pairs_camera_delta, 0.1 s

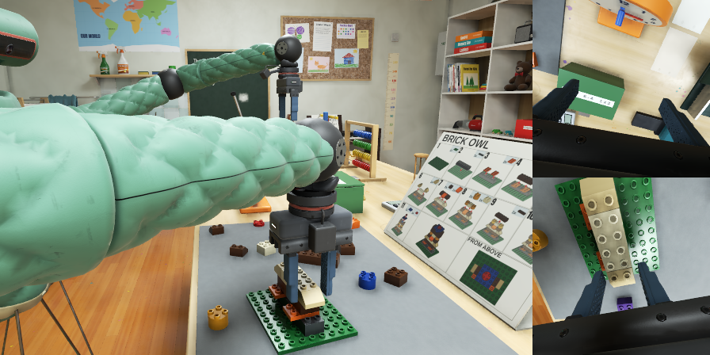R 64 166 538, 1 98 22, 94 -8 32, 45. L 71 -202 1188, 1 98 22, -26 -21 94, 110. Camera 358, -1 -98 -22

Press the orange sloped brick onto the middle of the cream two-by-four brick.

R: position x=+0 y=-12 z=-3 | L: position x=+0 y=+0 z=+0
